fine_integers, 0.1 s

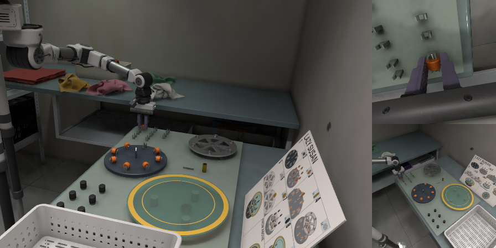R 700 0 30, 0 0 -100, -80 60 0, 20. Base. Camera 313 -1303 579, 40 84 -36, 91 -40 7
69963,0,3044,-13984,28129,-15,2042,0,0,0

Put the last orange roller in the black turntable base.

69927,-92,4344,-13988,28129,-25,41,0,0,0
